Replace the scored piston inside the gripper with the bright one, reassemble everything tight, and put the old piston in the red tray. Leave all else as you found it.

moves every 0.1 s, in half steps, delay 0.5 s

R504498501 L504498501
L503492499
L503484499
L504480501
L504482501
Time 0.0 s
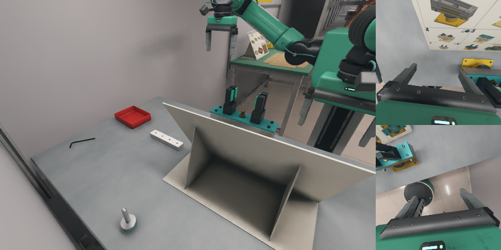C534 R536544453500600499430500571110e573501538 L583569337501600500430500572110e672526311

L504486499
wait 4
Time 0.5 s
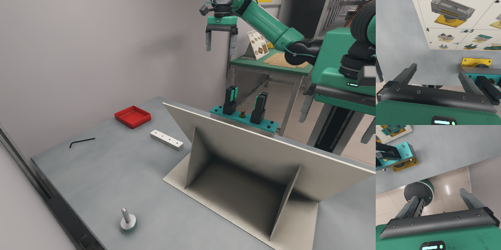C534 R536544453500600499430500571110e573502538 L583566337501600500430500571110e672525312

hold
L506498502
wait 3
B502497501
B505489503
B511477507
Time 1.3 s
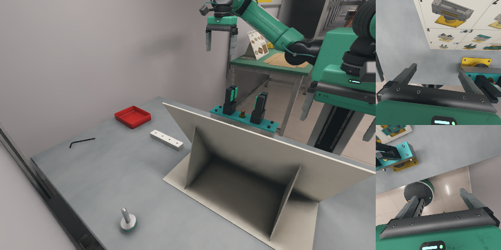C534 R536544453500600499430500571110e573502538 L583565337501600500430500571110e672524312

B517466511
L495500502 B522457513
B525450515
R502498501 B528444517
B529441518
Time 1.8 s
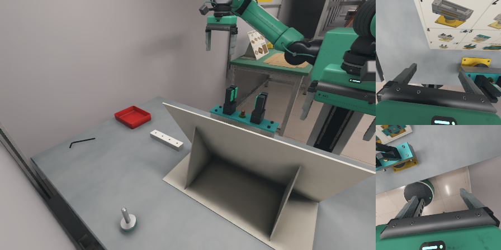C534 R535544452499600500429500571110e571502538 L583565337500600500430500571110e671524312

B529441518
B529443518
B527447516
B523454514
B518462512
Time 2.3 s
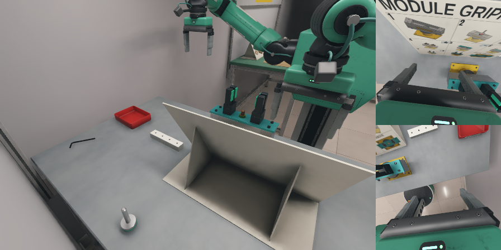C534 R509544453500600500426500567110e542501539 L563565340501600500426500568110e653524319

B514472509
B508484505
hold
hold
hold
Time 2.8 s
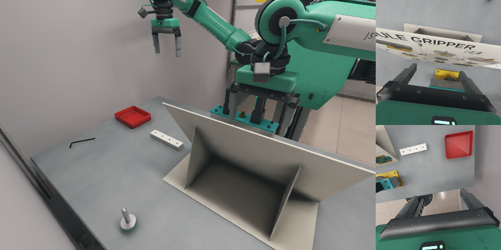C534 R478545451500600499422500563110e507501540 L539565342501600500422501563110e631524326

hold
hold
hold
hold
hold
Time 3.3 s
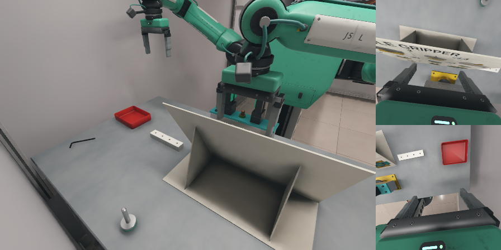C534 R471544450500600499421500561110e497501539 L534565342501600500421500562110e625524328

E504505
E518523
E535545
E545557
E538548
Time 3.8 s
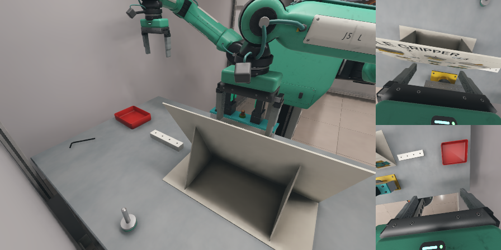C534 R471544450500600499421500561110e497501539 L533565342501600500421501562110e625524328

hold
hold
hold
hold
hold
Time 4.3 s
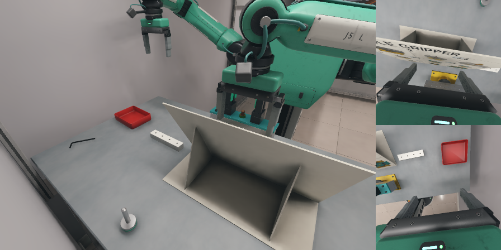C534 R471544450500600499421500561110e497501539 L533565342501600500421500562110e625524328

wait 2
R502498501
R502500504
R500502510498500499500
R499502514
R495504519497500498500e500512513
R494506521495498496500e502516517
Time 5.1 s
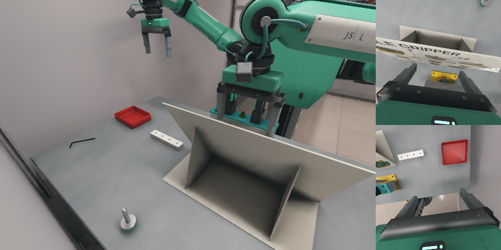C534 R471544450500600499421500561110e497501539 L533565342501600500421500562110e625524328

R493508525495498496500e501522521
R494512528495498496500e499530524
R494516531494496495500e498536526 L502498501
R495522529492496494500e497544528
R495524526492494494500e497548528
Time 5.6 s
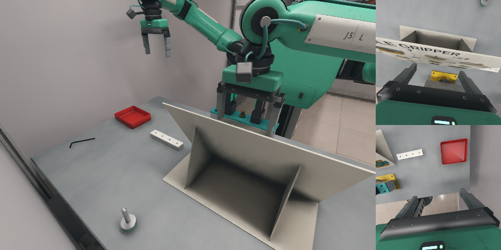C534 R470545453501600498421502561110e497504542 L533565342501600500421500562110e625524328

R497528523492492494500e493552522
R499532517490490493500e491556518
R502536511489486492500
R504538505489484492500
R507540498490482493500e482566501
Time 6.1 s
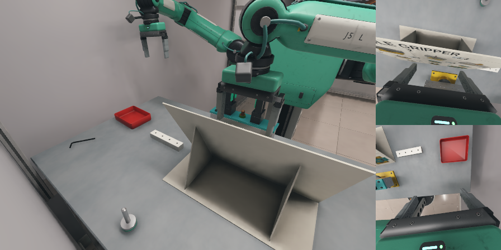C534 R467550460506600492419509559110e497514550 L533565342501600500421500562110e625524328

R511540488490478493500e474574491
R516540479490476493500e471576483
R519538469489474494500e468570473
R522534459490470497500e467570465
R526528452490468497500e464570455
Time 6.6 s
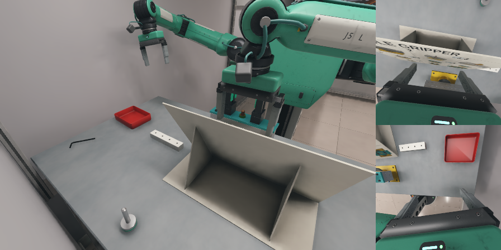C534 R466559464514598483415520548110e495529555 L533565342501600500421500562110e625524328

R530524445491466498500e462560448 Le496502502
R530516440492464501500e461548440
R538510431491458506500e457540427
R540506428492458507500e460528427
R539500436495462506500e467514432
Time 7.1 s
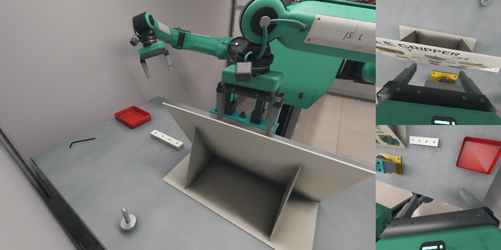C534 R469569457524595479408529525110e489546551 L533565342501600500421500562110e625524328

R540494438496462509500e467506425
R539490439497464510500e470498427
R539486442497464513500e473492427
R538484446499464514500e477480425
R539482452501466516500e481474430
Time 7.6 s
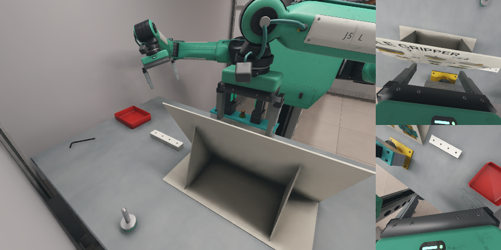C534 R477574441529594481404528492110e479558536 L533565342501600500421500562110e625524328

R536480457501468516500e483468437
R534480463501472516500e489466442 L504500501e496502502
R528480466502474517500e491464446 Le496502502
R527480471503476515500e494464448
R525480474503478515500e497462455
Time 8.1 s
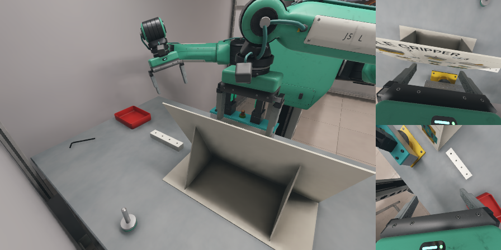C534 R486572426525596489410518459110e472556517 L533565342501600500421500562110e625524328

R521482479502482514500e499468462
R518484483503486512500e500474467
R514486488503488510500e502474471
R512488491501490508500e503474480
R510490493502492507500
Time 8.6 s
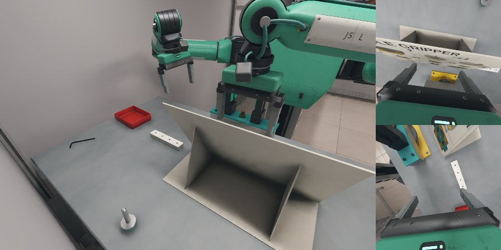C534 R494567416512599496422507438110e469547502 L533565342501600500421500562110e625524328

R508492496501494506500
hold
hold
hold
hold
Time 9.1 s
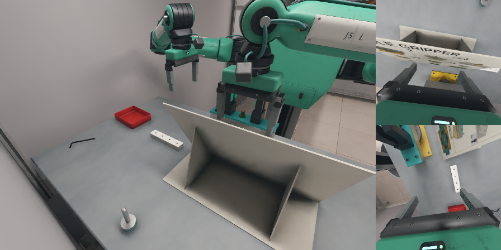C534 R498564411502600499431501428110e469539495 L533565342501600500421500562110e625524328

hold
R506496499
R507496500
hold
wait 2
R514496498e504480495 L512496507500520500500
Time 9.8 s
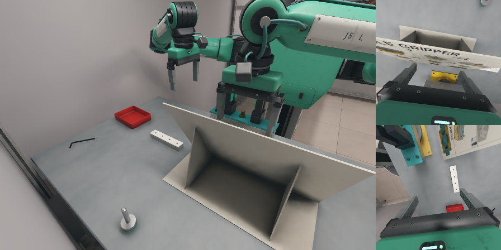C534 R498563411500600500433500426110e469538493 L533565342501600500421500562110e625524328

R528492493500498500500e506468489 L525496514500544500500
R547484488500496500500e505472474 L544492521500568500500
R563482483500496500462e506478456 L558490529500584500462
R579478475500496500500e506476442 L572488540500592500500
R592478472500496500500e511472430 L584488549500594500500
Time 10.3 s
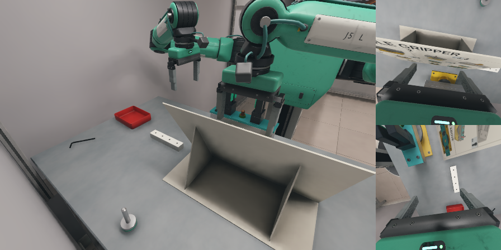C534 R499563411500600500433500426110e469538493 L533565342501600500422500563110e625524328

R599478472500494500500e515470424 L588484550500594500500
R599482472500494500500e519470422 L590484551500592500500e561488486
R587488476500496500500 L590486551501584498500e560480490
R575494481 L588484550501572498500
R553504487500498500500 L577486544501554498500
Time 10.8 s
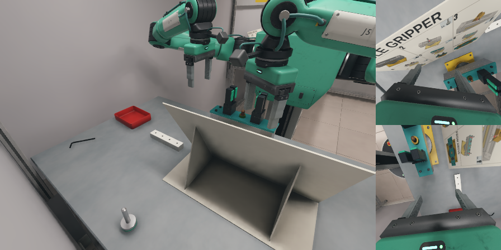C534 R514559406500600500435500424076e471530486 L547563350500600499480501598076e633525324

R532510491 L564490539501534498500
R515510497 L547492531501518498500
L531494521
L519496512
R500500503
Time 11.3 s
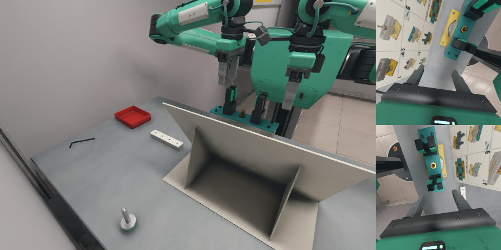C534 R536556399500600500438500422072e476523467 L570560362500600499552501585072e649523320

hold
hold
L500500503
hold
hold
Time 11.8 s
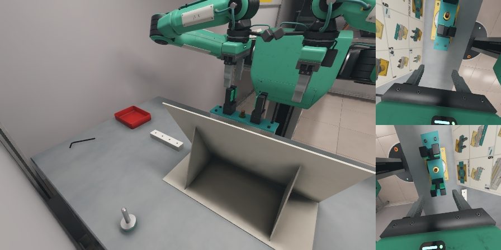C534 R539558399500600501438500421072e477522464 L579558368500600500562500578072e655524319

R502498501
hold
R499498502 L500498503
hold
R500498503
hold
L502498501
R502506501
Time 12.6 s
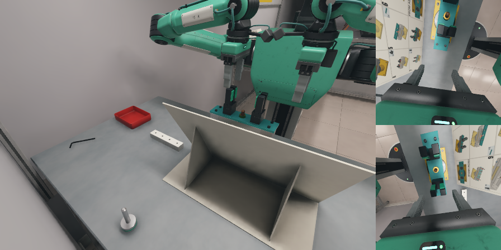C534 R539558399500600501438500421072e477523464 L579559368500600500562500579072e655524319

R502518501
R502532504
R502544504
R502548504
R502546501e493520502
R502534501
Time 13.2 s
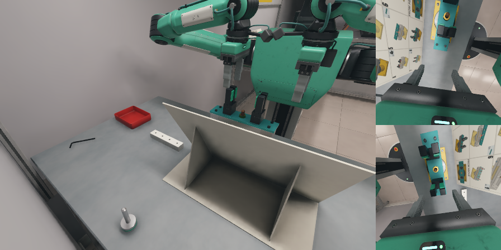C534 R538559399500600500438500421072e477523464 L578558368500600500562500579072e655524319

R500524503
R502512501498500499500
R502506501
hold
hold
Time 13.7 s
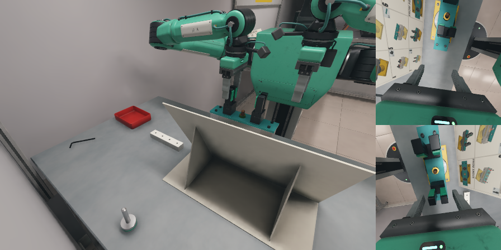C534 R538570399500600501438500421072e475528464 L578558368500600500562500579072e655524319

R502500501500500500460
R502500501500500500460
R502498501500500500460
R502498501500500500460
R502498501500500500490
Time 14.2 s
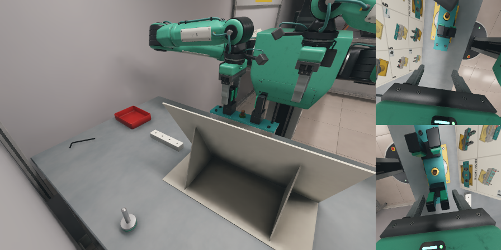C534 R538574399500600500438500421072e474530465 L578558368500600500562500579072e655524319

R502498501500500500490
R502498501500500500490
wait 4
R502494501
R502490501
R502482501
R503474502
R503472502
R502470501 L500498503
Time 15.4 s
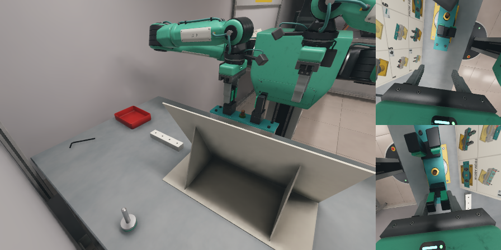C534 R538574399500600500438500421044e474530465 L578558368500600500562500579072e655524319

R502466501 L494498508
R498466503 L485496516
R482476511 L472496527
R458490518 L461494535e452484514
R434508530 L448496546
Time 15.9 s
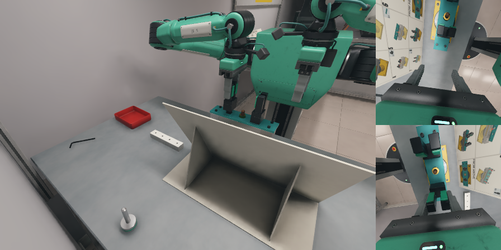C534 R538569399500600500438500421044e475528465 L578558368500600500562500579072e655524319

R418522538e480530575 L441500551
R414530540e481534584 L442514549
R415534539e485536582 L454528540
R418540538e489540580 L476546522
R419542537e495536576 L495556506
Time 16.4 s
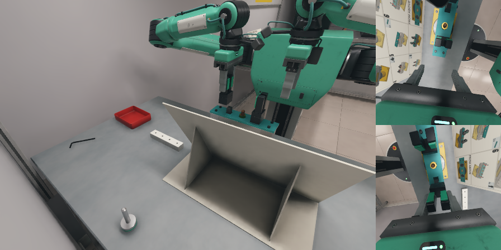C534 R532564401500600500438500421044e474527469 L572558373500600500562500579072e648522321

R419544537 L504554501
R421546535 L504542501
R422552536 L503528500
R425556536 L503518500
R430562532 L503510500
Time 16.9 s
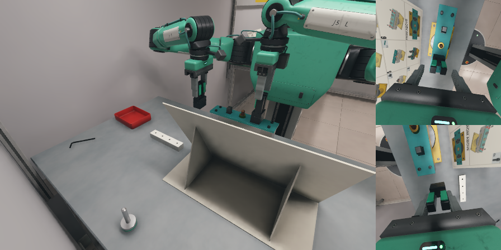C534 R509574411501600500438500421044e470536491 L560565383501600500562499579072e632521326

R439568527 L504504501500500500460
R457566520e506516525 L504500501500500500460
R476560512 L503498500499500502460
R491548506 L503498500499500502460
R500540503 L503498500500500500490
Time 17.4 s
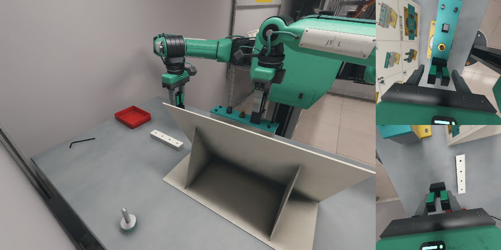C534 R488588421501600500438500421044e470546509 L560574383500600500562500579072e632527324

R503526500 L503498500500500500490
R503514500 L503498500499500502490
R504506501
R504504501
R503502500
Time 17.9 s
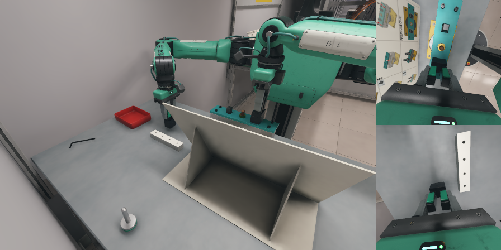C534 R479605424500600500438500421044e472551517 L560575383500600500562500579044e632528324

R503502500
hold
hold
hold
hold
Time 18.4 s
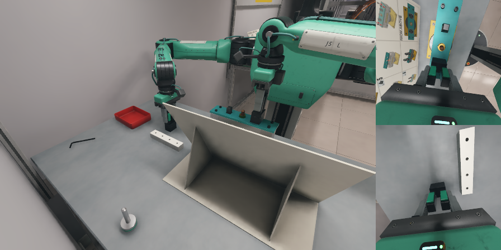C534 R479609424500600500438500421044e472552517 L560575383500600500562500579044e632528324

L504498498
hold
hold
hold
R503504500500500500528
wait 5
R504490501 L503496500
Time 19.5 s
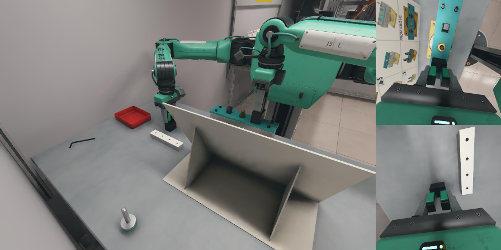C534 R479609424500600500438499421044e472552517 L560575383500600500562500579044e632528324

R504478501 L503492500
R504468498500512500500 L503486500
R506460492502534501500 L503478500
R513454480502560501500 L504476501
R521450466500584500500e491482456 L504472501
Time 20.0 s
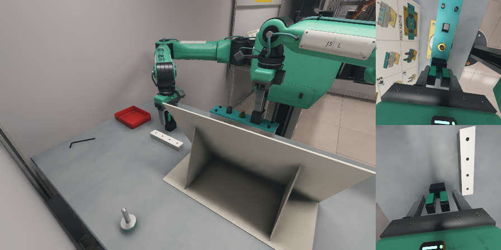C534 R479609424500600500438500421072e472552517 L560575383500600500562500579044e632528324

R532450454500600500500e490476444 L503468500
R540452448500604500500e490476437 L503464500
R547456445500604500460 L510470493
R553460447500604503460 L526482479
R559462452500604503460 L543498460e551508479
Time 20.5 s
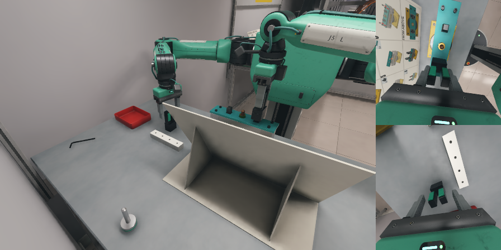C534 R481600421500600500417500444072e471550514 L560571383500600500562500579044e632526324

R567466458500604500479 L558516446e572518472
R573468467500604500500 L565528439e583526470
R577472478499604502500 L566536437
R579474492499604502500e506470459 L565538439
R580480503500604500500e507470465 L563540440
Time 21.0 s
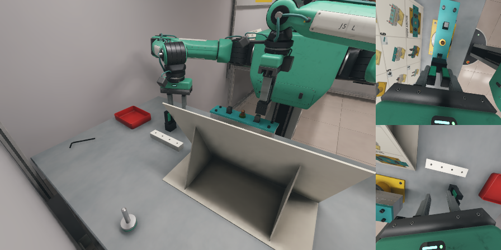C534 R491589408500600500406500534029e469545498 L563565380500600500562500579044e635523324

R580482513500598500500e506474472 L562544442
R581486522498590499500e507476478 L562548442
R573492526498572499500 L559552442
R561498529500550500500 L557554445
R546504525500530500500 L552560449
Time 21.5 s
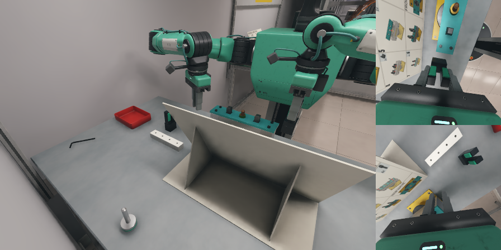C534 R511582402500600500473500596019e470538485 L579574363500600500562500579044e656530317

R531508519 L548566454
R519508512 L538568464
L525562477
L513552490e516522502
R499500502 L505544496e506512502
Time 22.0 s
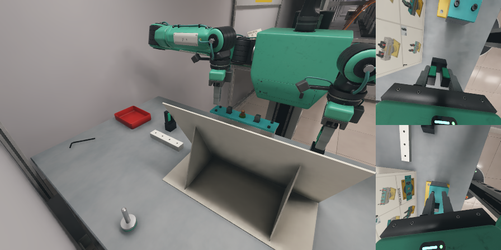C534 R529580407500600500536500593019e471531479 L594588348500600500562500579044e679541316

R500500503500502500500 L502532501
L500522503
R502496501500500500500 L500512503
L502508501
R500500503 L502504501
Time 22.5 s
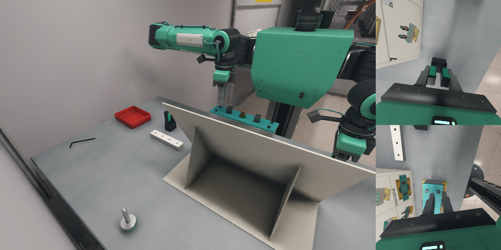C534 R532581409500600500539500592019e471531478 L601604341500600500562500579044e691550317

hold
hold
hold
L502504501500500500528
hold
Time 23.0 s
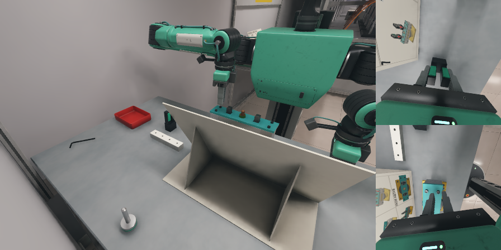C534 R532582409500600500539500592019e471531478 L601609341500600500562500579044e692552317

hold
hold
L500492503
L500480503
L498470506500512500500
L494464511500534500500
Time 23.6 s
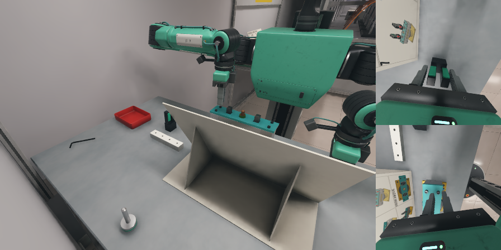C534 R532582409500600500539500592019e471531478 L601610340500600500562499579067e691552317

L487460520500560500500
L480452530499582502500
L474446538500594500500e455474493
L468444541500600500500e448472493
L466446545500600500460e445474493
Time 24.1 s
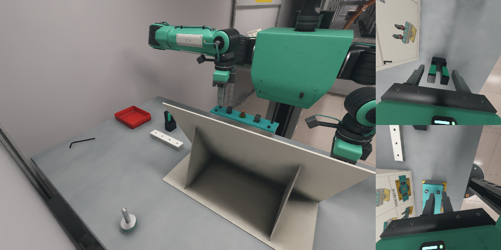C534 R532582409500600500539500592019e471531478 L601607341500600500564500577072e691551317

L466446547500600500460
L466450547500600500462
L465452549500600500500
R502498501 L464454548500600500500
L461454551500602500500e430484502
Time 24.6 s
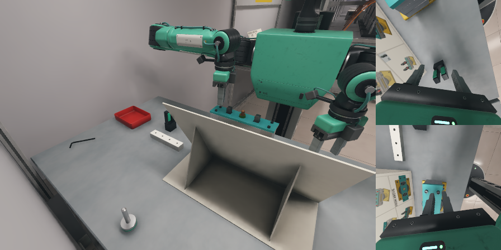C534 R532582409500600500539500592019e471532478 L595595348500600500599500514072e682546316

L462458554500600500500e431482505
L460464555500600500500e426488509
L459476557500594500500e424498510
L458492558502586501500e425506513
L465512549502568501500
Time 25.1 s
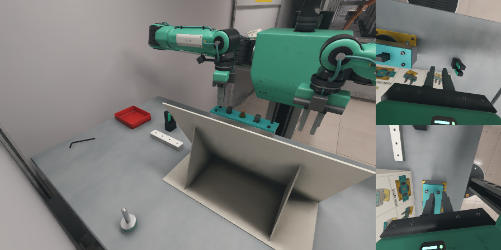C534 R532582409500600500539500592019e471531478 L586582360500600500572500430019e666541315

L477530533500546500500
L489538517499528502500
L497532508
L502520504
L502508501
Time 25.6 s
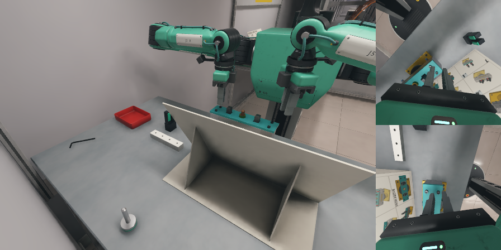C534 R532582409500600500539500592019e471531478 L575574375500600500492500400019e646538318

L503502500
hold
hold
hold
R502514501 L502514501
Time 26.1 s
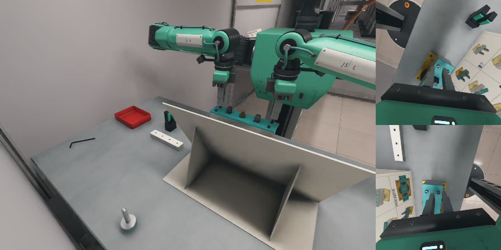C534 R532582409500600500539500592019e471531478 L571582379500600500469500405019e640544319

R503528502 L502528501
R503528502 L502528501
R502518501 L503518502
R502510501 L503510502
R503506502 L503506502
hold
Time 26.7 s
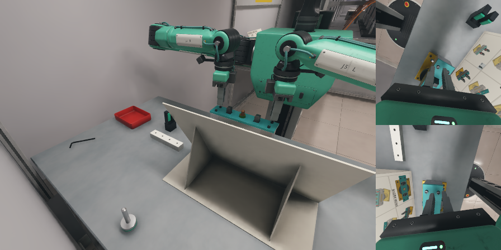C534 R532583409500600500539500592019e471532478 L571584379500600500469500405019e640544318

R502506501500500500481 L502504501501500498481
hold
hold
hold
hold
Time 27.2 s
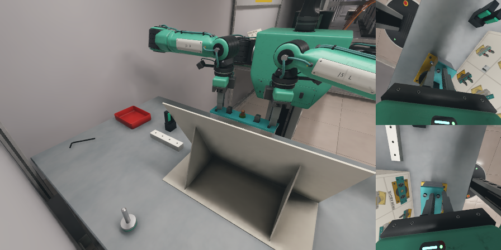C534 R532587409500600499539500592019e471534478 L571588379499600500469500405019e640547318

hold
R503506502503454500500 L502502501500454500500
R503504502503408500500e499510494 L502500501500408500500e505486496
R503502502501386498500 L502500501500386500500
R503500502500382500500 L502498501500384500500
R503498502500382500500 L502498501500384500500e506482499
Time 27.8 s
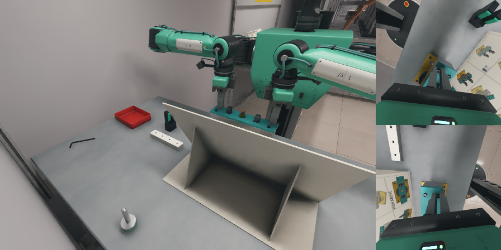C534 R532587409500600499539501592009e471534478 L571588380500600500470500405008e640547318

R503496502501382498500 L502496501500384500500
R503496502501384498500e499514494 L502496501500384500500
R503496502500386500500 L503496500500386500500
R502496504500386500500 L502496501500386500500
R502496504500384500500e500510497 L502496501500384500500e503480502
